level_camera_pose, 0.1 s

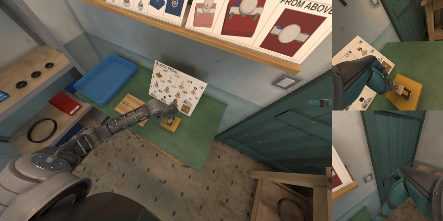R 415 234 133, 0 82 57, 100 0 -1, 96, tips 15 -12 123, 21 106 124, 4 106 125, -13 107 122. L 39 700 299, -1 100 1, -88 0 -47, 3, tips 15 -34 124, 16 -61 124, 6 -44 73, -10 -40 65. Base. Head 31 64. Camera 846, 0 90 44, 100 0 0
R604558283500582557600500499096t500500500i500500500m500500500r500500500 L510675325499600501412500453003t500500500i500500500m500500500r500500500 B500500500 E500500

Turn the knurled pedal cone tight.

L510675325500600500400500494000t501491497i501508497m500500497r500500497
